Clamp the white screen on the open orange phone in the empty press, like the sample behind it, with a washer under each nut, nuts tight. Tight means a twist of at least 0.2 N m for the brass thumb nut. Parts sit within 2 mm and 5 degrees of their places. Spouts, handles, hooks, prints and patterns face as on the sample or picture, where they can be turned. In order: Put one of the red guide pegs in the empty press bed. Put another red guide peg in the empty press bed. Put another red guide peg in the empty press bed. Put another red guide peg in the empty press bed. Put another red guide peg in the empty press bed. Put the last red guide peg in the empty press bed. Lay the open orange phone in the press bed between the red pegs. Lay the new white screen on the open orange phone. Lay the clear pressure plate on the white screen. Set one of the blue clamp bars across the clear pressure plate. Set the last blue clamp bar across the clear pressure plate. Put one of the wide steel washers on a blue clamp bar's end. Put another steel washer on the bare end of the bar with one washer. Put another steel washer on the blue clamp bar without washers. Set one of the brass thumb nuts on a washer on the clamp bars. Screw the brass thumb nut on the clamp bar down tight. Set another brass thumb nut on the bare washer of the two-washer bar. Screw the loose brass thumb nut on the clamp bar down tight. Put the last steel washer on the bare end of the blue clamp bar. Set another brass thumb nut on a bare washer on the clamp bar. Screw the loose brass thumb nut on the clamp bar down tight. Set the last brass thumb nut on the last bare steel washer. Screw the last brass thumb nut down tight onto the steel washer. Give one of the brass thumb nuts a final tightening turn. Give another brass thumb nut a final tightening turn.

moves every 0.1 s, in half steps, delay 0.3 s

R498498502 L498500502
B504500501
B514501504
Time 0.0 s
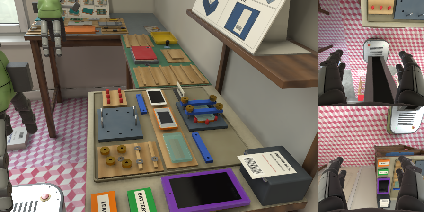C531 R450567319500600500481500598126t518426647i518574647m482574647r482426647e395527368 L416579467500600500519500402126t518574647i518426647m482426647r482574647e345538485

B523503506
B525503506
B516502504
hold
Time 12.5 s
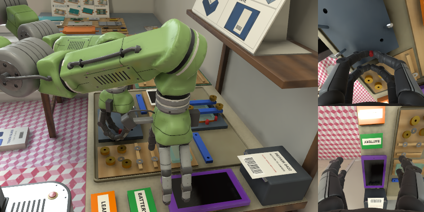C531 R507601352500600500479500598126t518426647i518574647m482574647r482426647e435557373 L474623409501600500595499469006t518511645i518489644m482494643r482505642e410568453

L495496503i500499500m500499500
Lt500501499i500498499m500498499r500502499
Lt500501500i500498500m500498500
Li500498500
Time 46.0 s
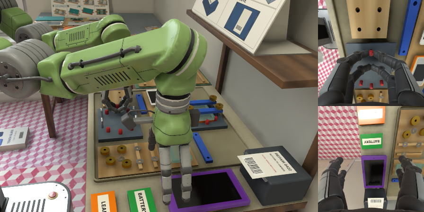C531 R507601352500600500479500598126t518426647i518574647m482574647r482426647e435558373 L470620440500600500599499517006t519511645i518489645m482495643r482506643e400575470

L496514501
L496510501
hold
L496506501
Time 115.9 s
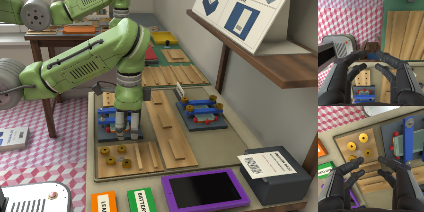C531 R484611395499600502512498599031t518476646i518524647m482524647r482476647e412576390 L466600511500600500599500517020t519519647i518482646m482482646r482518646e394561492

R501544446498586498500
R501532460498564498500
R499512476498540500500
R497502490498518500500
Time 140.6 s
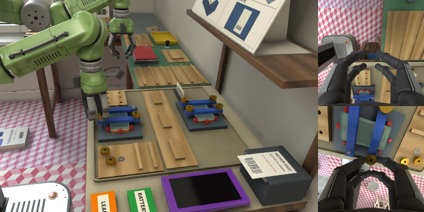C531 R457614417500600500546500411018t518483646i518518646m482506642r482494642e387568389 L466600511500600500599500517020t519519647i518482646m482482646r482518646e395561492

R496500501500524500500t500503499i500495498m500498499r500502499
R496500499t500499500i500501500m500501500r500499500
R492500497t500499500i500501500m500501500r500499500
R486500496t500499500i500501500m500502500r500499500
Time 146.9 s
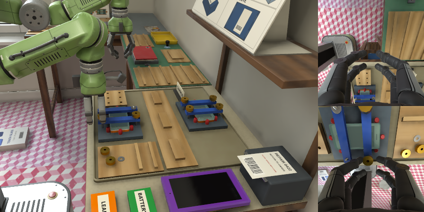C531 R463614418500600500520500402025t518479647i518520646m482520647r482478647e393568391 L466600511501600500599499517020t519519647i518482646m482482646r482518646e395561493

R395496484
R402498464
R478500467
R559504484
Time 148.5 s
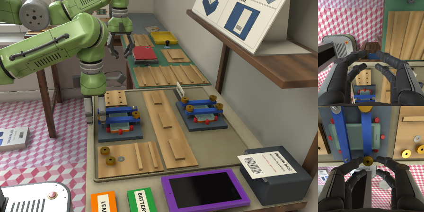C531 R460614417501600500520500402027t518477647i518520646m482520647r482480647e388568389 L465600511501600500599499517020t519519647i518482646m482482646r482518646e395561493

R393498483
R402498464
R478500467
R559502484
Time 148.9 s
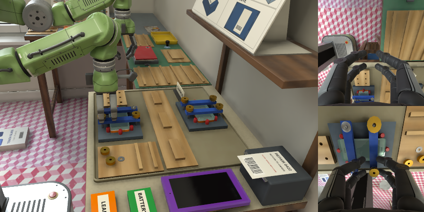C531 R461615422500600500520500402024t518480647i518520646m482525648r482480647e394568392 L467601511500600500599500517020t519519647i518482646m482482646r482518646e395561492

R603502514
R594500533
R520500533
R439498516
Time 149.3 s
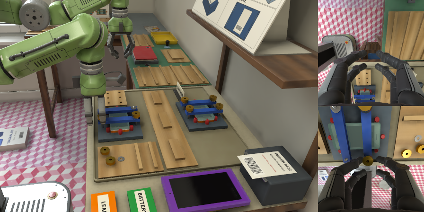C531 R460615417500600500520500402028t518476648i518520646m482520647r482480647e388568389 L465600511501600500599499517020t519519647i518482646m482482646r482518646e395561493

R393498483
R396496466
R435498471
R477500489
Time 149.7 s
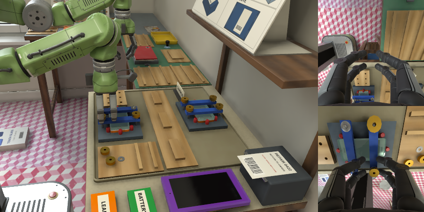C531 R461615422500600500520500402024t518480647i518520646m482525648r482480647e394568392 L467601511500600500599500517020t519519647i518482646m482482646r482518646e395561492

hold
R502502500
Rt500497500i500503500m500503500r500497500
R498498498t500496500m500504500
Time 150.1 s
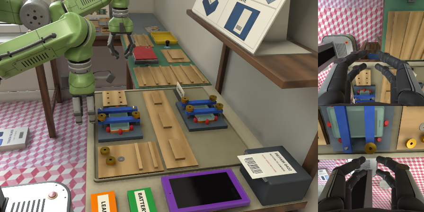C531 R450615417501600500520500402024t518480647i518520646m482520647r482480647e381568386 L466600511500600500599499517020t519519647i518482646m482482646r482518646e395561493

R502498500500498500500i500503500r500497500
R512500502500494500500
R520500503500490500500
R524498503500488500500
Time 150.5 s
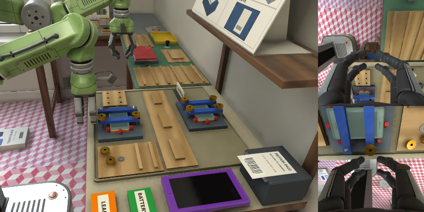C531 R451615417500600500520500402029t518477647i518522646m482523647r482478647e381568386 L466600511500600500599500517020t519519647i518482646m482482646r482518646e395561493

R524498503500488500500
R516498502500492500500
R508500499500496500500
R500500498500498500500
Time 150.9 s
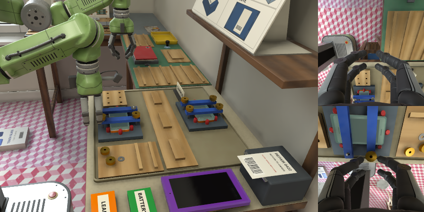C531 R455615418500600500528500404031t518476647i518523646m482524647r482477647e386567389 L466601511500600500599500517020t519519647i518482646m482482646r482518646e395561493

hold
hold
hold
R498498500
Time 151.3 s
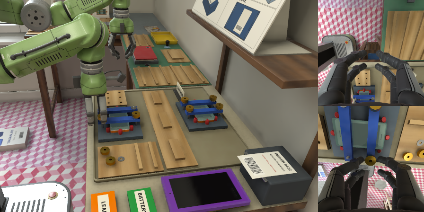C531 R457615418499600500530500405031t518476647i518523646m482524647r482477647e387567389 L466600511500600500599500517020t519519647i518482646m482482646r482518646e395561492

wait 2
R496498499500500498500t500503500i500497500m500497500r500503500
Rt500505500i500495500m500495500r500505500
Rt500505500m500495500r500505500
Rt500505500i500495500m500495500r500505500
Rt500501500i500499500m500495500r500505500
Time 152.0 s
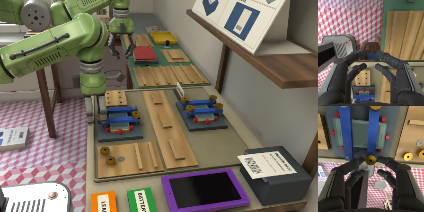C531 R456615418500600500530500405028t518478647i518522646m482523647r482478647e387567389 L466600511500600500599500517020t519519647i518482646m482482646r482518646e395561493

Rm500495500r500505500
Rm500495500r500505500
Rm500495500r500505500
Rm500495500r500505500
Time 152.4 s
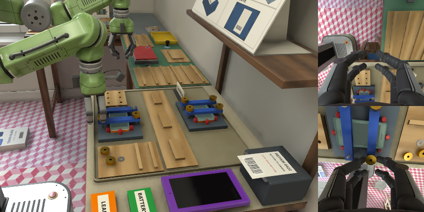C531 R456615418500600500530500405022t518481647i518520647m482517647r482484647e387567389 L466600511500600500599500517020t519519647i518482646m482482646r482518646e395561493

Rm500495500r500506500
Rm500495500r500506500
Rm500495500r500506500
Rt500506498i500492498m500493497r500507497
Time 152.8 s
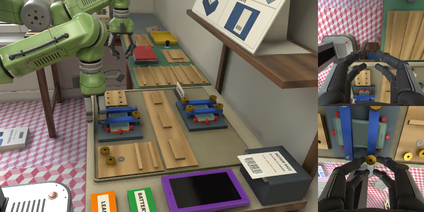C531 R456615418500600500530500405023t518481647i518520647m482510647r482490647e387567389 L466600511500600500599500517020t519519647i518482646m482482646r482518646e395561493

Rt500518493i500476490m500478488r500522487
Rt500527486i500462479m500466475r500534475
Rt500530484i500459475m500463472r500537472
Rm500463472
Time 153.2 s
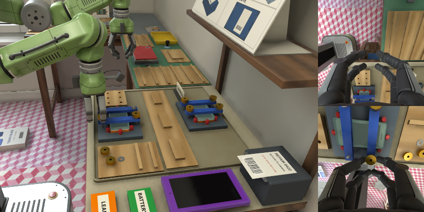C531 R456615418500600500530500405021t518482647i518519647m482507647r482495647e387567389 L466600511500600500599500517020t519519647i518482646m482482646r482518646e395561493

Rm500463473
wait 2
R498498500500506500500
R498498502500516500500
R497498504500534500500
R499498508500554500500
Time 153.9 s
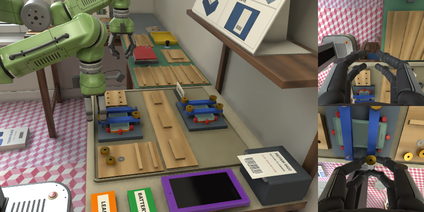C531 R456615418500600500530500405017t518484646i518517646m482505645r482496645e387567389 L466600511500600500599500517020t519519647i518482646m482482646r482518646e395561493

R499498510500566500500
R501498510500570498500
R501498510500570498500
R503498510500572500500
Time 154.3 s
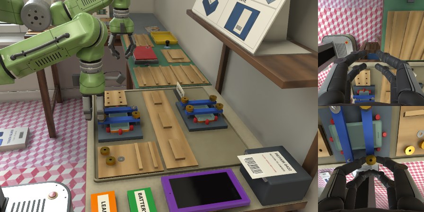C531 R456615419500600500508500400017t518484646i518517646m482505645r482496645e387569389 L466600511500600500599500517020t519519647i518482646m482482646r482518646e395561493

R505498509502572500500
R505498509500570500500
R507498507500570500500
R507498507500572500500
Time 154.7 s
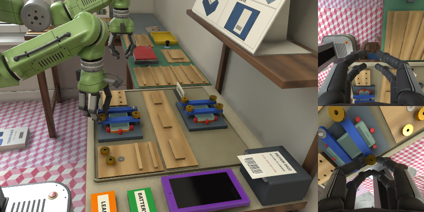C531 R457615421500600499459500409017t518484646i518517646m482505645r482496645e389572390 L466600511500600500599500517020t519519647i518482646m482482646r482518646e395561493

R507498505500572498500e511504506 Le502502500
R509498505500572498500e509500505
R510498503500570500500e511500506
R510498501500570500500e511500506
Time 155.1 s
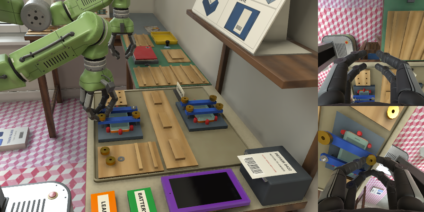C531 R458615423500600500420500440017t518484646i518517646m482505645r482496645e392574391 L466600511500600500599500517020t519519647i518482646m482482646r482518646e395561492

R510498499500570500500e510498503
R510498499500572500500e510502503
R510498497500572500500e510500503
R511498495500572500500e512500504
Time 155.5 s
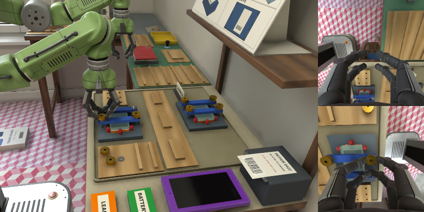C531 R460615424500600500401500486017t518484646i518517646m482505645r482496645e394574392 L466600511500600500599500517020t519519647i518482646m482482646r482518646e395561493

R509498495498572500500e508498503
R509498493498572500500e510500503
R507498493500572498500e508500501
R507498491500572498500e506500501
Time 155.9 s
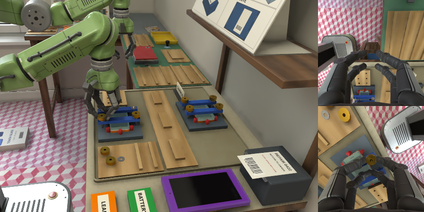C531 R463615423499600500407499536018t518484646i518518646m482505645r482496645e396574393 L466600511500600500599500517020t519519647i518482646m482482646r482518646e395561493

R505498491500572500500e504500501
R505498491500572500500e506500501
R504498488500572500500i499459475e502500498
R502498488500572500500e500498498
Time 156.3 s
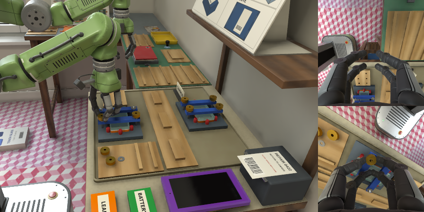C531 R464615422500600500436500577018t517484646i518518646m482505645r482496645e397574393 L466600511500600500599500517020t519519647i518482646m482482646r482518646e395561493

R502498488500572500500e500500498
R500498488498572500500i499459475e498498498
R498498488498572500500i499459475e498502498
R498498488500574500500i499459474e496502497
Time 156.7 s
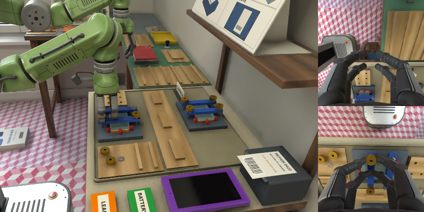C531 R465615420499600500481500598018t517484646i518518646m482505645r482496645e397574393 L466600511500600500599500517020t519519647i518482646m482482646r482518646e395561493

R495498489500574498500t503529485i498458474e496502497
R495500503500484500500i498459474e500500500
R493498507i498461476
Ri498460475
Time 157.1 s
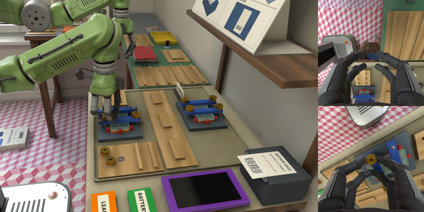C531 R466615418500600500531500595017t516484646i518517646m482505645r482496645e396575392 L466601511500600500599500517020t519519647i518482646m482482646r482518646e395561493

Rt500525486i498460475
Ri498460475
Ri498460475
Rt501519491i498470485m500473483r500527483
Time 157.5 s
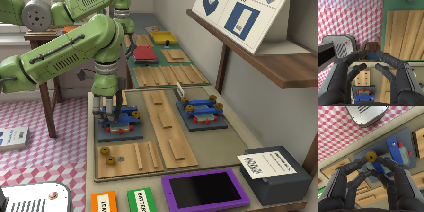C531 R467615418500600499525500597014t518486646i518516646m482505645r482496645e397575392 L466601511500600500599500517020t519519647i518482646m482482646r482518646e395561492

R488498502t501505498i499490497m500491496r500509496
Rt500499500i500501500m500501500r500499500
R488498502t500499500m500501500r500499500
R490498503t500499499i500501499m500501499r500499499
R494498501t501499499i500500499m500501499r500498499
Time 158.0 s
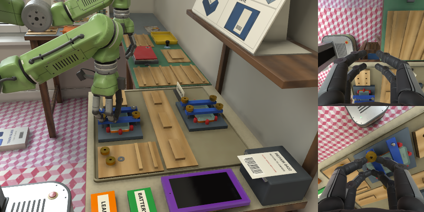C531 R467615418501600500526500597016t518485646i518517646m482506646r482495646e396575392 L466601511500600500599500517020t519519647i518482646m482482646r482518646e394561492

R496498501t501495500i500504500m500508500r500492500e500488500
Rt501491500i500507500m500514501r500484501
Rt500491501i500508500m500513501
Rt500497501i500503500m500509501
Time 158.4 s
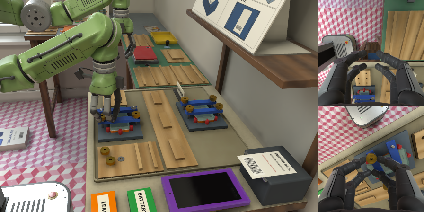C531 R465614418500600500525500597023t518482646i518521646m482508645r482493645e396574392 L466600511500600500599500517020t519519647i518482646m482482646r482518646e395561492

Rt500502500i500499500
R498494500i500496500r500498500
R498482500500498500500t500502500
R502472500500490500500m500501500
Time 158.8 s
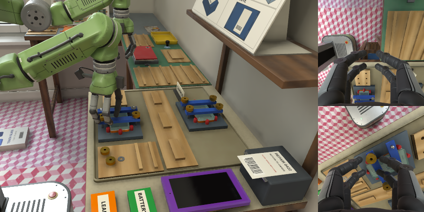C531 R465614418500600500525500597038t518474647i518527646m482522646r482478646e396573392 L466600511500600500599500517020t519519647i518482646m482482646r482518646e395561493

R509478505500468500500
R519490511500442500500
R526496516500420500500
R530496516500408500500
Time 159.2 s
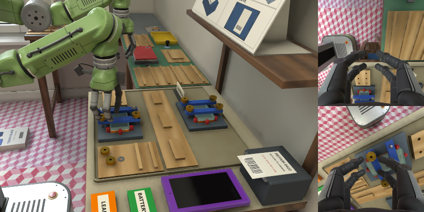C531 R466610418500600500520500598032t518476647i518524646m482523647r482477646e397571392 L466600511500600500599500517020t519519647i518482646m482482646r482518646e395561493

R530496518502404500500
R530496518502402500500
R532496518502402498500
R532496518500402498500
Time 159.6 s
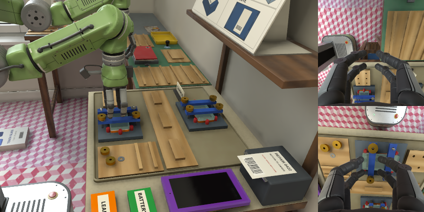C531 R472610421499600499463500593031t518476647i518524646m482523647r482477646e402567394 L466601511500600500599500517020t519519647i518482646m482482646r482518646e395561493

R532496518500402498500
R530496516502404500500
R528502516502408500500
R524508513502418498500
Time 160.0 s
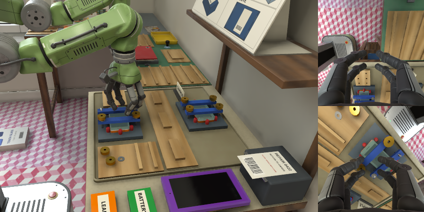C531 R478609425499600500412499547031t518476647i518524646m482523647r482477646e408563397 L466600511500600500599500517020t519519647i518482646m482482646r482518646e395561492

R517524510500442498500
R507534505500470498500
R502524502500490498500
R500508500
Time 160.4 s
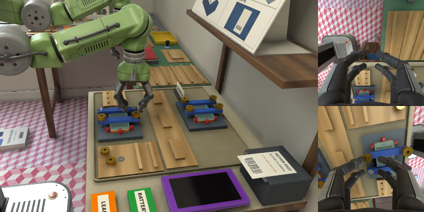C531 R484611429499600500401499487031t518476647i518524646m482523647r482477646e414559400 L466601511500600500599500517020t519519647i518482646m482482646r482518646e395561492

hold
R496498497500500500500
hold
hold
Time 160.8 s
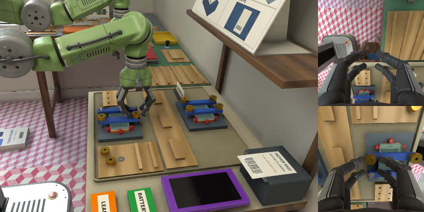C531 R485615429499600500402499479031t518476647i518524646m482523647r482477646e415561400 L466600511500600500599500517020t519519647i518482646m482482646r482518646e394561492

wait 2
R500498498500500498500
Rt500503500i500498500m500497500r500502500
Rt500505500i500496500m500495500r500505500
Rt500505500i500496500m500495500
Rt500505500i500496500m500495500r500505500
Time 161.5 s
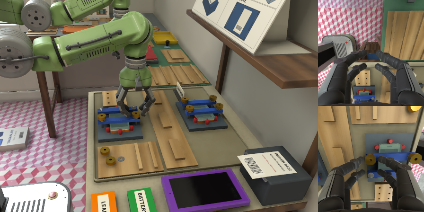C531 R485615429500600500402500479031t518476647i518524646m482523647r482477646e414561400 L466601511500600500599500517020t519519647i518482646m482482646r482518646e395561492

Rt500502500i500496500m500495500r500505500
Rt500500499i500495500m500495500r500505500
Rt500499500i500501500m500495500r500505500
Ri500501500m500495500r500505500
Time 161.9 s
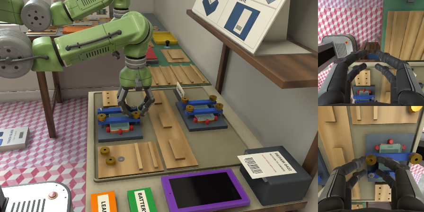C531 R485615429500600500402500479023t518481647i518520646m482518647r482481646e414561400 L466601511500600500599500517020t519519647i518482646m482482646r482518646e395561492

Rm500495500r500505500
Rm500495500r500505500
Rm500495500r500505500
Rm500495500r500505500
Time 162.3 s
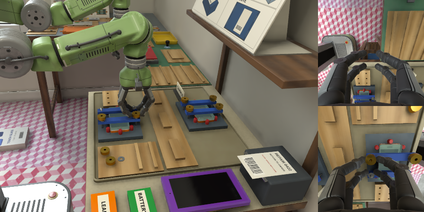C531 R485615429500600500402500479024t518480647i518520647m482513647r482487647e414561400 L466600511500600500599500517020t519519647i518482646m482482646r482518646e395561492

Rt500502499i500498499m500499499r500501499
Rt500514495i500482493m500484492r500516492
Rt500524489i500467484m500470481r500530481
Rt500531484i500459476m500462472r500538472
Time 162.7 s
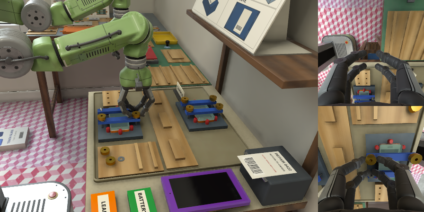C531 R485615429500600500402500479024t518480647i518520647m482507647r482493647e414561400 L466600511500600500599500517020t519519647i518482646m482482646r482518646e395561492

hold
Rt500529484r500536473
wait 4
R496496499
hold
hold
R496496499500504500500
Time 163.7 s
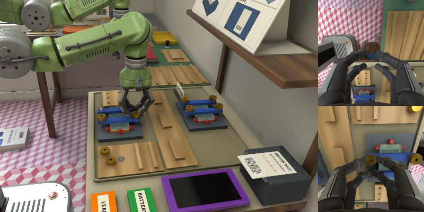C531 R485615429500600500402500479018t518484646i518517646m482505645r482495645e414561400 L466601511500600500599500517020t519519647i518482646m482482646r482518646e394561492

R498496500500512500500
R500496500500524500500
R502496498500544500500
R506496499500562500500
R506496497500572500500
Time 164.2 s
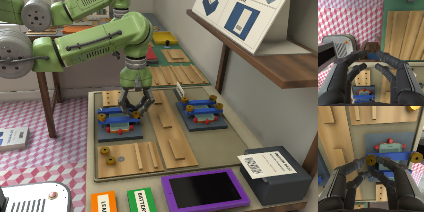C531 R486615429500600500401500484018t518484646i518517646m482505645r482495645e414561400 L466601511500600500599500517020t519519647i518482646m482482646r482518646e394561492

R506496497500572500500
R505496497500556500500
R502496498500540500500
R497498504500486500500
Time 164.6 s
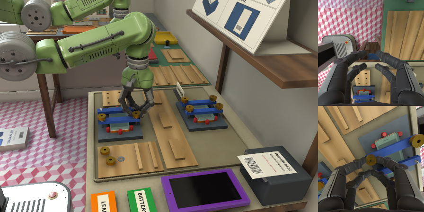C531 R487615429500600500403500525018t517483646i518517646m482505645r482495645e416563400 L466601511500600500599500517020t519519647i518482646m482482646r482518646e394561492

hold
hold
hold
hold
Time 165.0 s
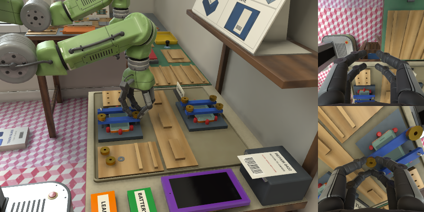C531 R487615427499600500406499535014t519485645i518516645m482505645r482495645e416564400 L466600511500600500599500517020t519519647i518482646m482482646r482518646e395561492

hold
Rt500515493i499477489m500478487r500522487
R501496506t500501499i500497499m500498499r500502499
R501494506t500499500i500501500m500501500r500499500
Rt500499500i500501500m500501500r500499500
R499494504t500499500i500501500m500501500r500499500
Rt500499500i500501500m500502500r500498500
